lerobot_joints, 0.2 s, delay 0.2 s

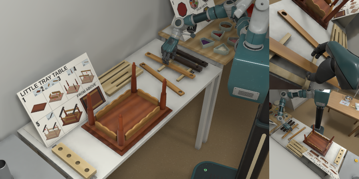R joints 79 72 -109 77 137 -53 -90, 482 -383 57, -1 0 -100, 34 94 0, 49, tips 15 15 124, 24 79 126, 6 79 125, -10 40 66, -21 39 59. Torso joints 702. Base. Camera 83 1264 1308, 27 -70 -66, -93 -36 1
{"j1.pos": 78.8, "j2.pos": 71.9, "j3.pos": -108.8, "j4.pos": 76.5, "j5.pos": 136.8, "j6.pos": -52.6, "j7.pos": -90.3, "grip.pos": 51, "thumb_x.pos": 14.8, "thumb_y.pos": 15.5, "thumb_z.pos": 124.2, "index_x.pos": 23.6, "index_y.pos": 78.9, "index_z.pos": 125.7, "middle_x.pos": 6.1, "middle_y.pos": 79.4, "middle_z.pos": 125.2, "ring_x.pos": -9.8, "ring_y.pos": 40.1, "ring_z.pos": 65.8, "little_x.pos": -21.3, "little_y.pos": 39.0, "little_z.pos": 59.5, "t1.pos": 701.8, "forward.pos": 0.0, "left.pos": 0.0, "turn_left.pos": 0.0}

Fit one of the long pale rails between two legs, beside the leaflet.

{"j1.pos": 76.3, "j2.pos": 69.5, "j3.pos": -110.7, "j4.pos": 73.4, "j5.pos": 140.8, "j6.pos": -50.2, "j7.pos": -94.7, "grip.pos": 50, "thumb_x.pos": 15.0, "thumb_y.pos": 15.3, "thumb_z.pos": 124.0, "index_x.pos": 23.6, "index_y.pos": 78.2, "index_z.pos": 125.6, "middle_x.pos": 6.1, "middle_y.pos": 77.7, "middle_z.pos": 124.7, "ring_x.pos": -9.8, "ring_y.pos": 40.1, "ring_z.pos": 65.8, "little_x.pos": -20.8, "little_y.pos": 39.1, "little_z.pos": 59.8, "t1.pos": 702.1, "forward.pos": 0.0, "left.pos": 0.1, "turn_left.pos": 0.0}
